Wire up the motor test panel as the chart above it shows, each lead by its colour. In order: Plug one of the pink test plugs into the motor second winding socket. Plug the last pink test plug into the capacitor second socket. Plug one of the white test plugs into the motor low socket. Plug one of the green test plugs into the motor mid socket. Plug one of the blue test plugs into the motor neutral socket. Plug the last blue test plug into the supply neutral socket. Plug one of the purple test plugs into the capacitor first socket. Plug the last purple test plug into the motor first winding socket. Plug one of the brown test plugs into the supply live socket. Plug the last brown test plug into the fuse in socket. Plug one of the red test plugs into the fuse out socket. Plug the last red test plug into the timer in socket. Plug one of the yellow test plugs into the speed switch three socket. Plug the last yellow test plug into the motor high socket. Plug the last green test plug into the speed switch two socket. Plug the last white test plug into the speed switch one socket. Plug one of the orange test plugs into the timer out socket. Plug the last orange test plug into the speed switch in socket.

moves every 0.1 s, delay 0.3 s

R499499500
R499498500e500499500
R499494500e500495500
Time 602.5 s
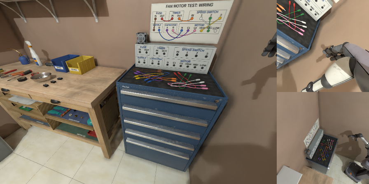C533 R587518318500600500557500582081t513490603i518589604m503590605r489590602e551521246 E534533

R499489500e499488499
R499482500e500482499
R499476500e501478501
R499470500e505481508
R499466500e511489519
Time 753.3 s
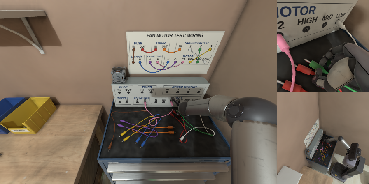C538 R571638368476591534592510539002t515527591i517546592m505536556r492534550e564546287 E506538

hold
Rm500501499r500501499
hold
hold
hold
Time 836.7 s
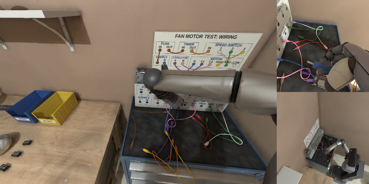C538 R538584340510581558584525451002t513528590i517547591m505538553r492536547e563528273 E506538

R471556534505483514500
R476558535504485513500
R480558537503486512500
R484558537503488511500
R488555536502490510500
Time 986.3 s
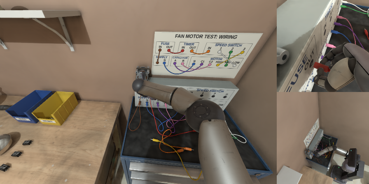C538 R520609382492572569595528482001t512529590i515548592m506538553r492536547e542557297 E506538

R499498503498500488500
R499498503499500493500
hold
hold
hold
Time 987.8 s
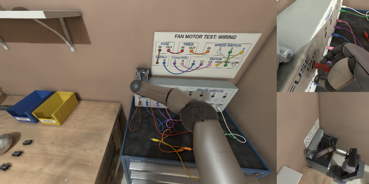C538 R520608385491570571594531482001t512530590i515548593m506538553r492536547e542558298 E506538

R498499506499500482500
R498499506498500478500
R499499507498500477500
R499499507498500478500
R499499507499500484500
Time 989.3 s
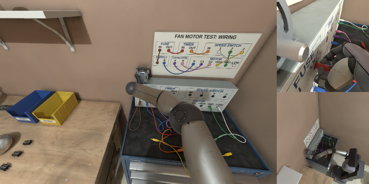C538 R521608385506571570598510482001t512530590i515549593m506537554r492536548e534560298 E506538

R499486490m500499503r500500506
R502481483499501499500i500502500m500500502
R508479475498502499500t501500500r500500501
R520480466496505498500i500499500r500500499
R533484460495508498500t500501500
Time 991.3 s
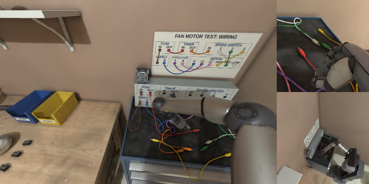C538 R563625336544583533554504416008t515525591i515554591m506537563r492534556e566553289 E506538

R518509503498523498500
R520511504498519498500
R521513504499514498500
R516510502499508499500
hold
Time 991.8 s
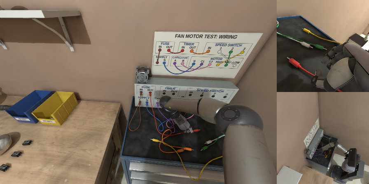C538 R570629335554583515526501403008t515525591i515554591m506537563r492534556e564557292 E506538

hold
hold
hold
R504503500
R510506501500499500500
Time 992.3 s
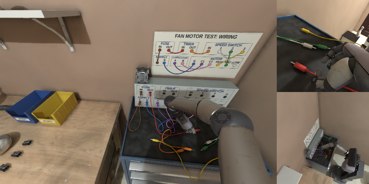C538 R575632335556583509516499401008t515525591i515554591m506537563r492534556e564562294 E506538

R515508502500498500500
R517508502
R517508502501498500500
R517508502
R513510501500498500500
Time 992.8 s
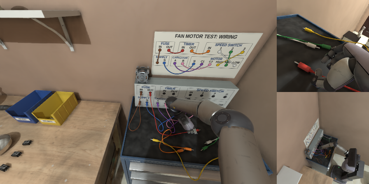C538 R580635336555583509518499402008t515525591i515554591m506537563r492534556e565564293 E506538

R508512501
R504511500
R502510500
R501507500
R500506500
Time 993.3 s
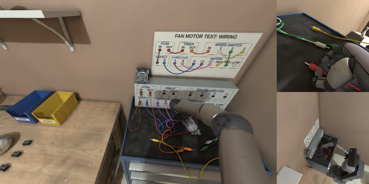C538 R585640337555583511520499402008t515525591i515554591m506537563r492534556e566568294 E506538

hold
R499502499
hold
hold
Rt500499500
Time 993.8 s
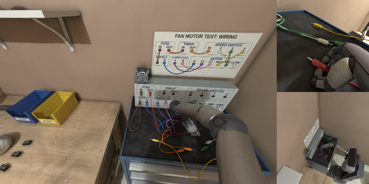C538 R586642337555583511520499402008t515525591i515554591m506537563r492534556e566569294 E506538

Rt500503500i501496501
Rt500504500
Ri501495500
Ri500495500
Rt500498500i500499500
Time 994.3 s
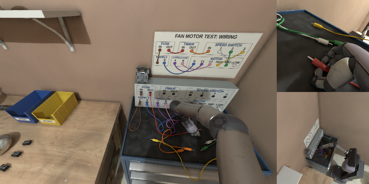C538 R586642337555583511520500402006t515526590i515553592m506537563r492534556e566569294 E506538

Rt500503498i501494497m500500498r500500498
Rt501510495i502489494m500500497
Rt501514493i502487492r500500497
R499498499t500510496i501491495m500500497
R499495499t501509496m500500497r500500498
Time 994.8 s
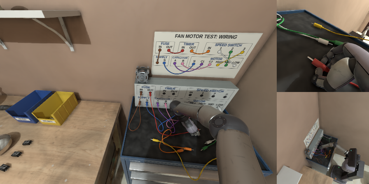C538 R586643337555583511520500402002t515527590i516548591m506537561r492534554e566569294 E506538

R499492499r500500498
R499487499t501506498i501494498m500500497r500500498
R499483499r500500498
R499477499i501494497m500500497r500500498
R499475499r500500498
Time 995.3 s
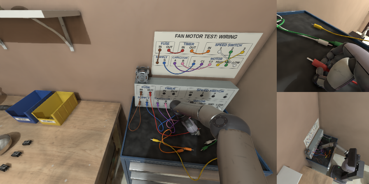C538 R586641337555583511520500402001t514528590i515547591m506537557r492534551e566568294 E506538

R499481499
R499489499m500501498r500501498
Rt501507497
hold
Ri501493497r500501499
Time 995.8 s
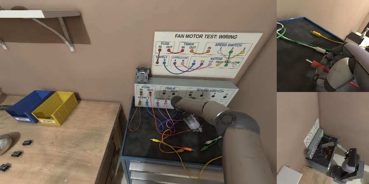C538 R586633337555583511520500402002t515528590i515548592m506537554r492534548e567563292 E506538

hold
hold
hold
hold
hold
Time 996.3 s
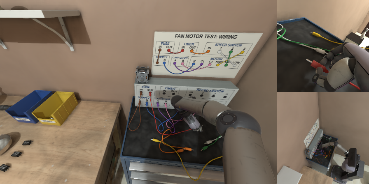C538 R586633337555583511520500402002t515528591i515548592m506538553r492536547e567563292 E506538

R497487498506495501500
R494475497511490503500
R490464496514486505500i502492495
R488461495515483507500t501509495i502491494
R484459496514482507500t501511495i502490494
R481458498513481507500t501512494i502489493
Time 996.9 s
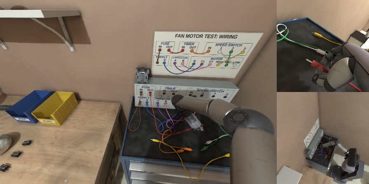C538 R585628337553582520526507404002t515528591i515548593m506538553r492536547e570559289 E506538

R475455499511480507500t501513493i503488492
R470454501509479507500t501512494i503489493
R466457502506478506500t501513493i503488492
R464464505504477505500t501515492i503486491
R464472507503477504500t500511495i502490494
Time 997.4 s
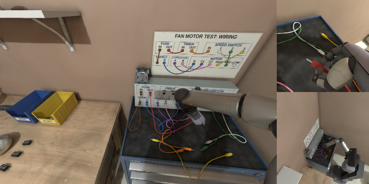C538 R576609338532580550551530419002t515528591i515548592m506538553r492536547e579541274 E506538

R465480510503477503500t500507497i501493496r500501500
R467487512503476503500
R468493513502476503500
R469498515502476503500
R470503517501476503500
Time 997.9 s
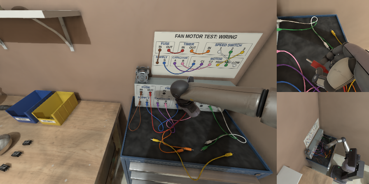C538 R562598341511579561570537439002t514528591i515548592m506538553r492536547e579536270 E506538

R470507523501476504500
R471512529501476504500
R473518536501478505500
R476523540501480505500t501509495i502492495
R481524538501484506500t501510495i502491495
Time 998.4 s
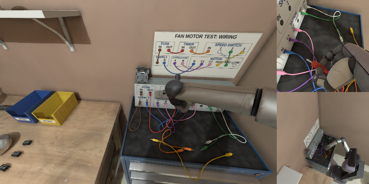C538 R548599350483577561586542471002t514528591i515548592m506538553r492537547e577538273 E506538

R487521532501488505500t501511494i502489493
R493514520t501513493i502488492
R496506510t501514492i501487491
Rt502513493i500488492
Rt502508496i501492495
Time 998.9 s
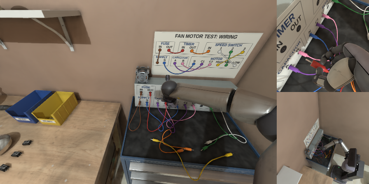C538 R540608364465575556587548490002t514528591i518548593m506538553r492537547e574545281 E506538

R499499499t502507497i501493496
hold
hold
hold
hold
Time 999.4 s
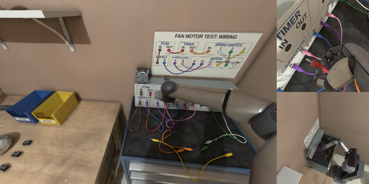C538 R540609365464575556587549491002t514528591i517548593m506538553r492537547e574546282 E506538

hold
hold
hold
hold
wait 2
R500500507499501500500
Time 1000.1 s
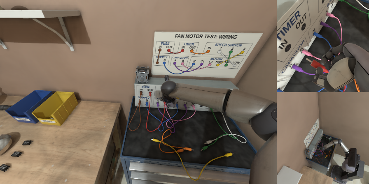C538 R540609365464575556587549491002t515528591i517547592m506538553r492537547e574546282 E506538

R501502515498502500500
R501503521498504499500
R501504523498504499500
R501502519
R500501515t501507496
R500499510
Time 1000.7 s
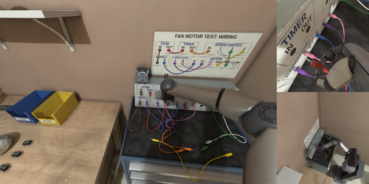C538 R541610371467576556587548487002t515528591i517547592m506538553r492537547e569548286 E506538

R500499506
R500498504
Ri500494497
R499498501
R498497500
